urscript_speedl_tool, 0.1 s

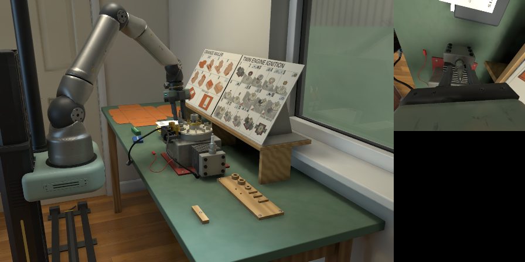R -77 397 1530, 11 98 -15, 80 0 59, 33. Base. Camera 539, 0 29 96, 100 0 0

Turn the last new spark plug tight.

speedl(in_tool([-0.008, -0.005, 0.011, 0.03, 0.59, 0.01]), a=5)
rq_move(179)
set_base([0.000, 0.000, 0.00])
